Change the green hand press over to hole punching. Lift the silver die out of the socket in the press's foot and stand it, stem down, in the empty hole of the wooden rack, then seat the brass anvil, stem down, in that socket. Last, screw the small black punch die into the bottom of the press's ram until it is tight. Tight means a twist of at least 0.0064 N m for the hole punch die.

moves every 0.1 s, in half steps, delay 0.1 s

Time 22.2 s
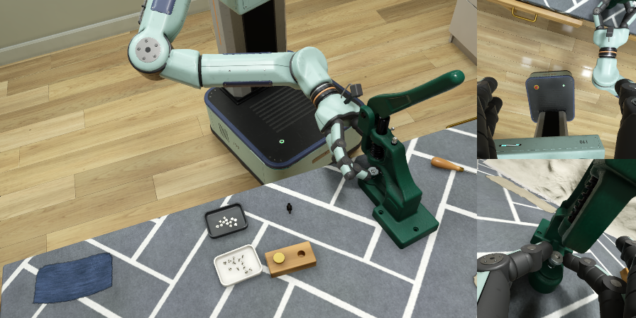C551 R553688391543523412421462452049t500483675i515591678m485519677e435660461 L569607462500600500418500443152t500592677i515409678m485409678e579522549

R500494500
R500488500
R498486501
R494492500
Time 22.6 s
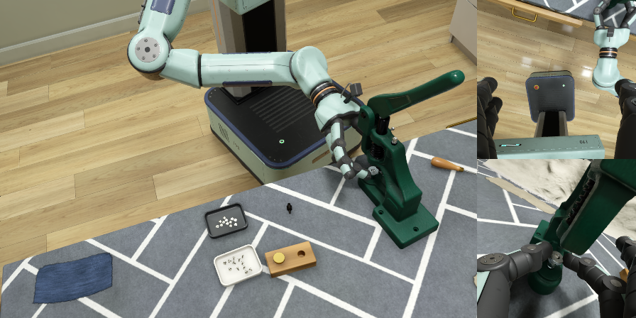C551 R552687391543522412421463452048t500484675i515591678m485519677e435659461 L569607462500600500418500443152t500592677i515409678m485409678e579522549

R480494498t500504499
R465494495t500504498m500495498
R450494487500502500500t500504498
R441494481500506500500
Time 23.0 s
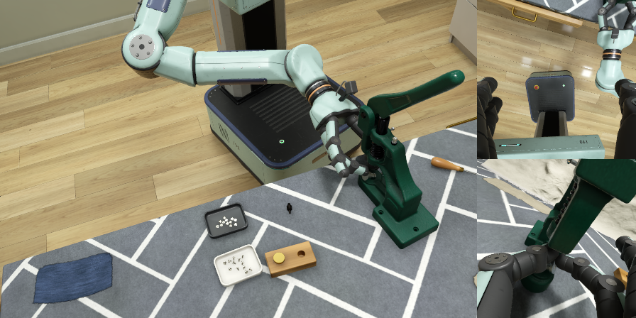C551 R549685390543522412421463452035t500492672i515591678m485509673e431657461 L569607462500600500418500443152t500592677i515409678m485409678e579522549

R449496479500508500500e469494514
R475498487e486500509
Re499502503
hold
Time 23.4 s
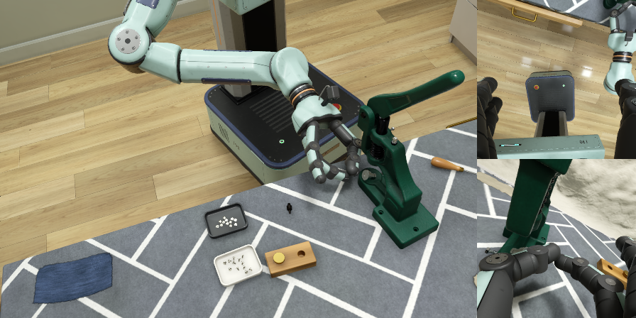C551 R539684387539522411419463455033t500494671i515591678m485508673e425655464 L569607462500600500418500443152t500592677i515409678m485409678e579522549

R500500500t500489504i500500499m500500501
Ri500499500m500509504
Rt500489504i500490504
Rt500490502i500490503m500509503
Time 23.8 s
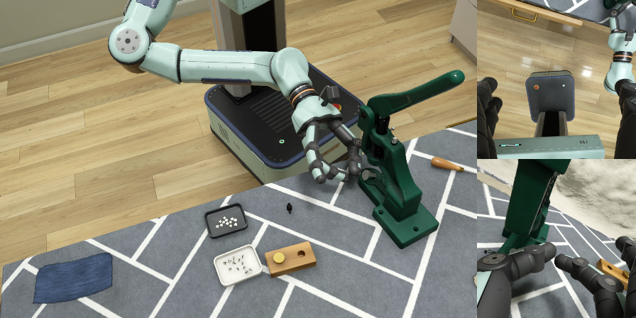C551 R539684387539522411419463455041t500486674i515590678m485510674e425655464 L569607462500600500418500443152t500592677i515409678m485409678e579522549

Rt500491502i500490503m500507502
Ri500490503m500507502
Ri500490502m500506501
Ri500490502
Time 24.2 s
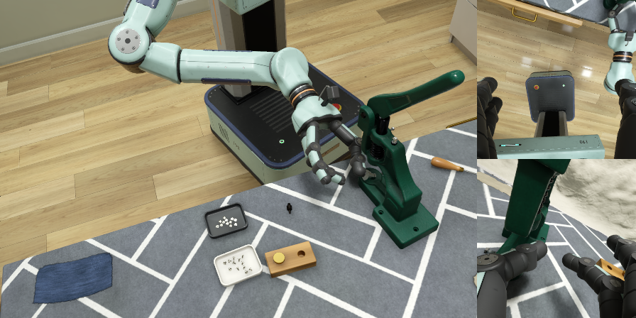C551 R539684387539522411419463455051t500475677i515578682m485520678e425655464 L569607462500600500418500443152t500592677i515409678m485409678e579522549

Ri500490502
Ri500490502m500501500
hold
hold
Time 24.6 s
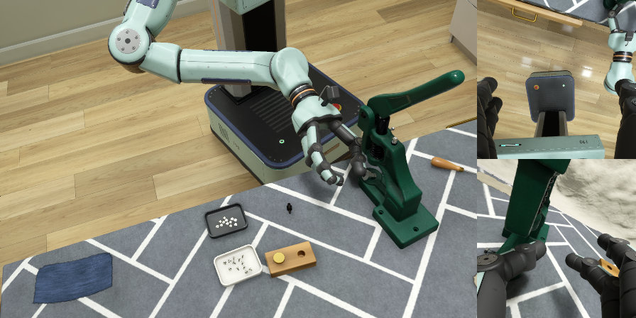C551 R539684387539522411419463455047t500475677i515566684m485524678e425655464 L569607462500600500418500443152t500592677i515409678m485409678e579522549

R500500500500494500500i500497500
R500500500500488500500
R497500499500478500500
R497500499502470499500i500498500
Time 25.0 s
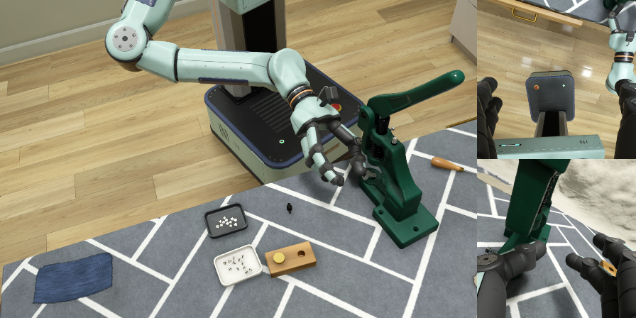C551 R539684387543522412421463452045t500475677i515561685m485524678e423653463 L569607462500600500418500443152t500592677i515409678m485409678e579522549

R496502499503464501500
R496502499503462501500
R496502499503460501500i500498499
R496502499503460501500
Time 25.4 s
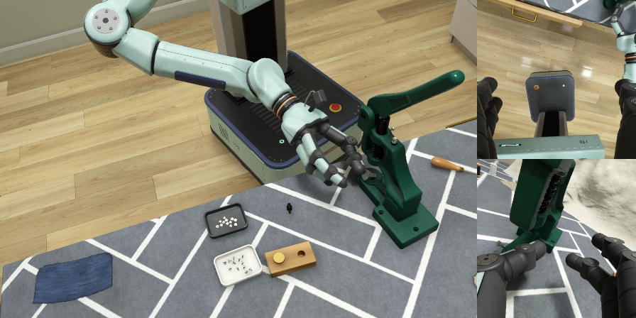C551 R539684387562523425434463434044t500475677i515559685m485524678e415639462 L569607462500600500418500443152t500592677i515409678m485409678e579522549

R496500499503462501500i500498499
R497502499503466501500i500497500
R497502499502468499500i500497500
R499504498500468500500i500497500
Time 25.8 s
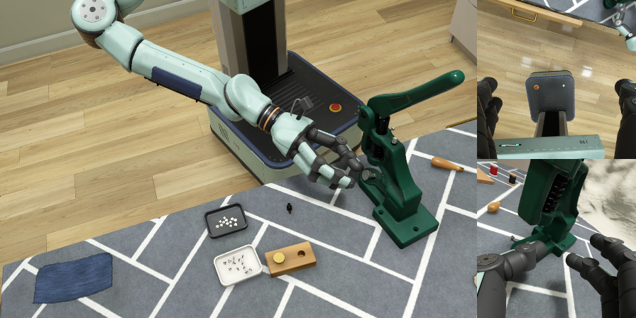C551 R539685387579525444454464419043t500475677i515556684m485524678e410636465 L569607462500600500418500443152t500592677i515409678m485409678e579522549

R497504497501468502500i500498499
R497502497503466501500i500498499
R499502498503466501500i500498499e523524493
R500502500502464499500i500497499
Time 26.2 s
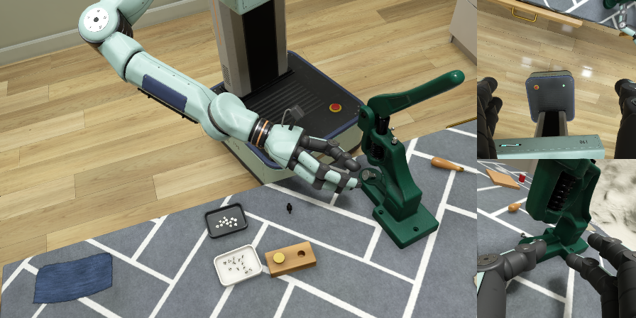C551 R539686387590526464475464410041t500475677i515553683m485524678e411646469 L569607462500600500418500443152t500592677i515409678m485409678e579522549

R502500499502462499500i500497499
R501502497503460501500i500497499
R501500497503460501500i500497499
R501500497503462501500i500497499
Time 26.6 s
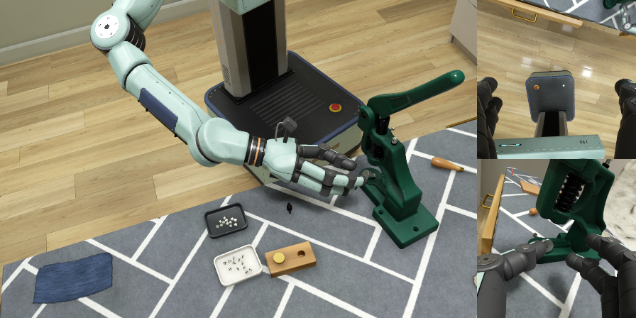C551 R539686387596527490500465406039t500474677i515549682m485524678e419647463 L569607462500600500418500443152t500592677i515409678m485409678e579522549

R502500499503466501500i500497499
R502502499503474501500i500497499
R502500499500482500500i500497499
R500498500500490500500i500497499
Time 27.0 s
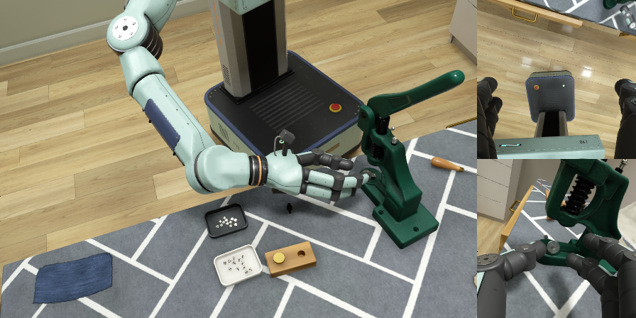C551 R539687387595527513522466409037t500475677i515545681m485524678e432643453 L569607462500600500418500443152t500592677i515409678m485409678e579522549

Ri500497499
Ri500497499
Ri500497499
Ri500497499
R503502501i500498499
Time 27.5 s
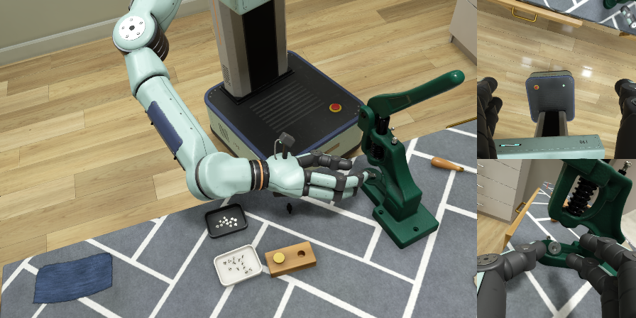C551 R539686387595527517526466410035t500475677i515540679m485524678e435642452 L569607462500600500418500443152t500592677i515409678m485409678e579522549

R507504502
R514506504500502500500
R521508506
R525512507500502500500
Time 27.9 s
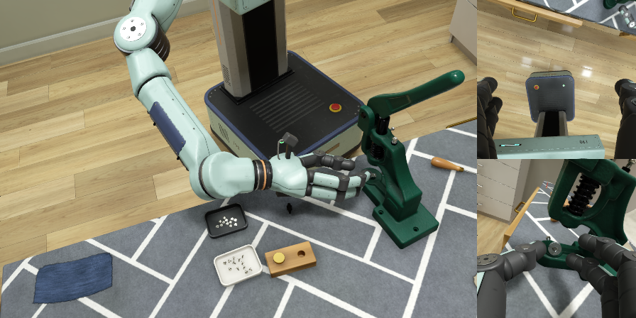C551 R541687388595527517526466409034t500475677i515539678m485524678e435643452 L569607462500600500418500443152t500592677i515409678m485409678e579522549

R527512506500502500500
R523510505
R516506503500502500500
R511504501
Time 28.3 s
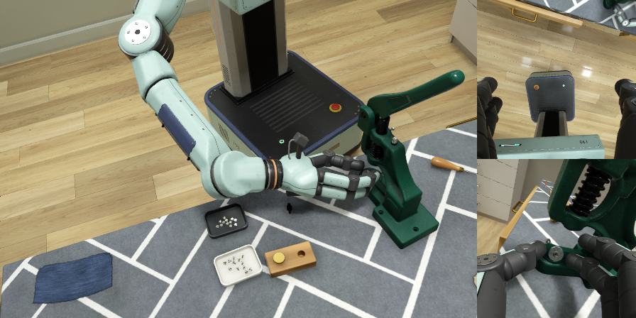C551 R546690389595527516525466409034t500475677i515539678m485524678e437645452 L569607462500600500418500443152t500592677i515409678m485409678e579522549

R506504500
R504502501
hold
hold
